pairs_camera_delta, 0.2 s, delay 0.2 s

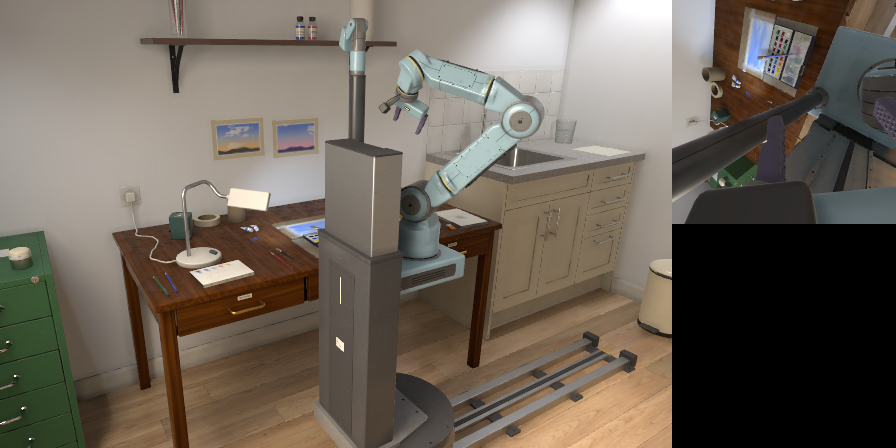R 195 -335 1602, -17 56 81, 80 56 -22, 72. Base. Camera 731, 1 -94 -33

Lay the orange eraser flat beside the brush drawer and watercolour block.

position x=+76 y=+9 z=+88 rotation rx=-0.2 ry=+21.1 rz=-11.9 grip=-5
